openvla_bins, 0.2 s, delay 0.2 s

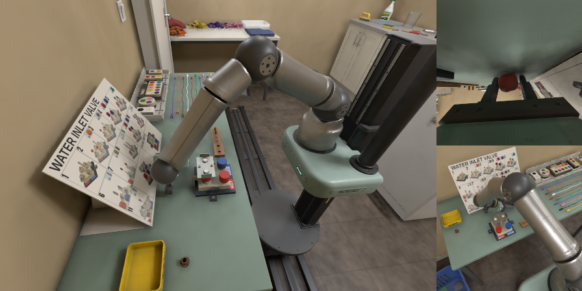R -162 37 764, -8 -14 99, -100 4 -8, 43. Base. Camera 1379, 3 -74 -67

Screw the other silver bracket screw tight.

128 128 128 128 128 128 53 128 128 128
